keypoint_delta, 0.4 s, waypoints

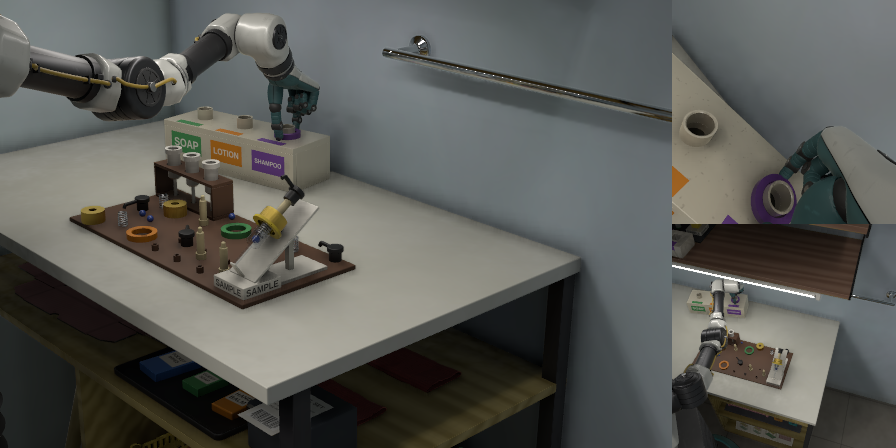R -87 569 2020, 1 100 1, 48 -1 88, 31, tips 15 13 124, 15 72 126, 6 45 63, -10 43 56, -22 42 51. Base. Camera 1469, 0 35 94, 100 0 0

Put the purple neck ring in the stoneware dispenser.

R500487499494501489506500511t500493500i500513500m500499506r501497503l501498505 B500500500
